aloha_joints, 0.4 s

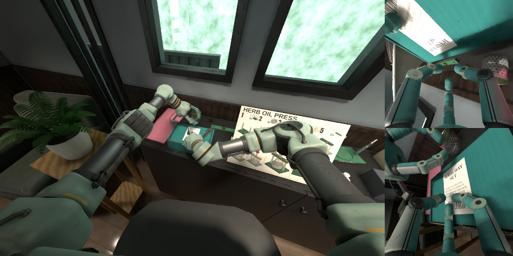R joints 80 12 -113 104 29 -78 -56, 584 75 91, 80 35 -49, -45 -20 -87, 14, tips 0 -16 146, 13 7 146, -13 7 147. L joints 75 6 -50 20 117 -91 -82, 704 51 112, 10 -66 -74, 41 71 -57, 26, tips 0 21 146, 19 -11 147, -18 -10 146. Torso joints 388. Base. Head 6 43. Camera 108 8 607, 72 8 -69, 10 -99 0
[1.317, 0.100, -0.877, 0.345, 2.048, -1.592, -1.423, 0.19, 0.000, 0.021, 0.146, 0.019, -0.011, 0.147, -0.018, -0.010, 0.146, 1.403, 0.205, -1.977, 1.814, 0.509, -1.356, -0.984, 0.10, 0.000, -0.016, 0.146, 0.013, 0.007, 0.146, -0.013, 0.007, 0.147, 0.388, 0.000, 0.000, 0.000, 0.104, 0.751]

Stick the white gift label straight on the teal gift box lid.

[1.293, 0.182, -0.909, 0.575, 2.014, -1.575, -1.265, 0.43, 0.000, 0.042, 0.146, 0.037, -0.021, 0.147, -0.037, -0.022, 0.146, 1.398, 0.205, -1.981, 1.805, 0.509, -1.345, -0.983, 0.17, 0.000, -0.016, 0.146, 0.014, 0.019, 0.148, -0.016, 0.015, 0.149, 0.387, 0.000, 0.000, 0.000, 0.104, 0.751]
